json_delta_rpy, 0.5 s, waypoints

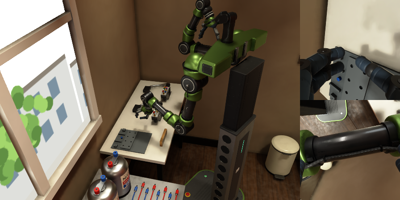R 275 -197 1551, 0 0 -100, 100 0 0, 126, tips 0 -75 146, 12 74 147, -12 74 147. L 567 249 981, 60 21 -77, -64 -45 -62, 15, tips 0 17 146, 12 -16 147, -12 -15 147. Base. Camera -663 1274 2261, 60 -56 -58, -71 -70 -5

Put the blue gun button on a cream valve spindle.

{"right": {"position": {"x": 0.1, "y": 0.1, "z": 0.0}}, "left": {"position": {"x": 11.1, "y": 88.3, "z": -31.3}, "rotation": {"roll": 16.3, "pitch": 15.0, "yaw": -27.3}, "grip": 0.11, "thumb": {"thumb_x": 0.0, "thumb_y": 0.5, "thumb_z": 0.1}, "index": {"index_x": 0.0, "index_y": -0.6, "index_z": 0.1}, "middle": {"middle_x": 0.0, "middle_y": 0.4, "middle_z": 0.0}}, "base": {"forward": -0.2, "left": 0.0, "turn_left": 0.0}}
